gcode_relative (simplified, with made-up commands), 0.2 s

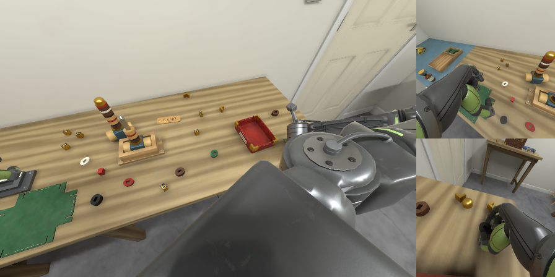R 127 -589 -1, 32 -21 -92, -56 -83 0, 13, tips 18 26 107, 18 65 108, 6 44 68, -10 40 61, -21 39 55. L 482 173 237, 17 -35 -92, -91 -41 0, 30, tips 16 -16 107, 16 -78 107, 6 -43 74, -10 -40 66, -21 -39 60. Base. Head -41 53. Camera 75 -50 548, 45 -39 -80, -66 -75 0

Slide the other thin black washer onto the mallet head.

T1 G91 G1 X12.6 Y3.5 Z17.1 A0.1 B0.0 C2.9 S0.0
T1 M100 (thumb) -0.2 -4.3 0.7
T1 M100 (index) -1.4 2.9 0.8
T1 M100 (middle) 0.0 0.0 -1.9
T1 M100 (little) 0.0 0.1 -1.3
T2 G91 G1 X0.1 Y-0.5 Z0.0 A0.0 B0.0 C0.0 S29.6
